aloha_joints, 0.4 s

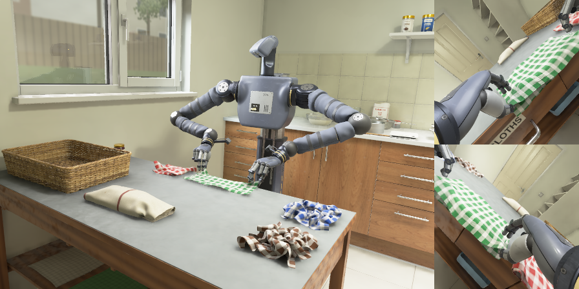R joints 25 57 -70 131 -21 -58 80, 443 -151 25, 42 10 -90, 88 21 43, 31, tips 15 24 124, 23 69 126, 6 70 125, -10 40 66, -21 39 60. L joints 63 58 -107 123 -22 -44 96, 477 131 25, 39 -20 -90, -80 41 -44, 31, tips 15 -24 125, 24 -69 125, 6 -70 125, -10 -41 66, -22 -39 59. Torso joints 680. Base. Camera 1751 604 463, -87 -45 -21, -47 88 4
[1.093, 1.005, -1.868, 2.153, -0.378, -0.773, 1.680, 0.32, 0.015, -0.024, 0.125, 0.024, -0.069, 0.125, 0.006, -0.070, 0.125, -0.010, -0.041, 0.066, -0.022, -0.039, 0.059, 0.431, 0.995, -1.228, 2.285, -0.364, -1.011, 1.397, 0.32, 0.015, 0.024, 0.124, 0.023, 0.069, 0.126, 0.006, 0.070, 0.125, -0.010, 0.040, 0.066, -0.021, 0.039, 0.060, 0.680, 0.000, 0.000, 0.000]

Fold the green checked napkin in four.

[0.966, 1.095, -1.839, 2.206, -0.620, -0.771, 1.786, 0.47, 0.015, -0.016, 0.125, 0.024, -0.078, 0.125, 0.006, -0.078, 0.125, -0.010, -0.041, 0.065, -0.021, -0.039, 0.060, 0.373, 1.039, -1.230, 2.371, -0.412, -1.058, 1.411, 0.41, 0.015, 0.019, 0.124, 0.023, 0.074, 0.126, 0.006, 0.074, 0.125, -0.010, 0.041, 0.065, -0.021, 0.039, 0.060, 0.680, 0.000, 0.000, 0.000]
